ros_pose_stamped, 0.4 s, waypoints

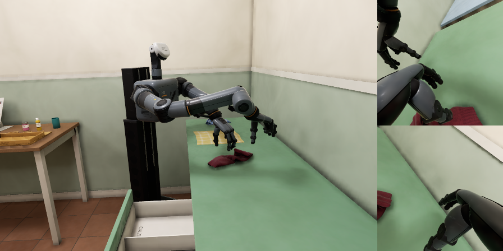R 746 -221 978, 9 12 -99, 59 80 15, 92, tips 17 -7 124, 29 101 125, 6 101 125, -13 41 66. L 564 -232 918, -2 1 -100, -96 29 2, 62, tips 17 -8 124, 27 -86 125, 6 -86 124, -13 -40 66. Base. Camera 947 -1328 1338, -44 86 -26, 89 45 -4
right_pose: {position: {x: 0.7464, y: -0.2210, z: 0.9782}, orientation: {x: 0.311, y: 0.947, z: 0.072, w: 0.022}}
right_gripper: {position: 0.0922}
right_thumb: {thumb_x: 0.0170, thumb_y: -0.0075, thumb_z: 0.1236}
right_index: {index_x: 0.0286, index_y: 0.1011, index_z: 0.1247}
right_middle: {middle_x: 0.0056, middle_y: 0.1013, middle_z: 0.1247}
right_ring: {ring_x: -0.0131, ring_y: 0.0406, ring_z: 0.0664}
left_pose: {position: {x: 0.5645, y: -0.2323, z: 0.9184}, orientation: {x: 0.597, y: -0.802, z: -0.010, w: 0.005}}
left_gripper: {position: 0.0615}
left_thumb: {thumb_x: 0.0167, thumb_y: -0.0077, thumb_z: 0.1237}
left_index: {index_x: 0.0271, index_y: -0.0858, index_z: 0.1249}
left_middle: {middle_x: 0.0056, middle_y: -0.0856, middle_z: 0.1245}
left_ring: {ring_x: -0.0131, ring_y: -0.0402, ring_z: 0.0664}
base: {forward: 0.0000, left: 0.0000, turn_left: 0.000}

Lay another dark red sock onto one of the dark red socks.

right_pose: {position: {x: 0.7463, y: -0.2202, z: 0.9785}, orientation: {x: 0.311, y: 0.947, z: 0.073, w: 0.022}}
right_gripper: {position: 0.0921}
right_thumb: {thumb_x: 0.0171, thumb_y: -0.0075, thumb_z: 0.1237}
right_index: {index_x: 0.0281, index_y: 0.1011, index_z: 0.1247}
right_middle: {middle_x: 0.0056, middle_y: 0.1015, middle_z: 0.1246}
right_ring: {ring_x: -0.0135, ring_y: 0.0405, ring_z: 0.0656}
left_pose: {position: {x: 0.5674, y: -0.2479, z: 0.9153}, orientation: {x: 0.597, y: -0.802, z: -0.005, w: 0.006}}
left_gripper: {position: 0.0616}
left_thumb: {thumb_x: 0.0168, thumb_y: -0.0074, thumb_z: 0.1237}
left_index: {index_x: 0.0268, index_y: -0.0853, index_z: 0.1249}
left_middle: {middle_x: 0.0056, middle_y: -0.0858, middle_z: 0.1245}
left_ring: {ring_x: -0.0132, ring_y: -0.0406, ring_z: 0.0663}
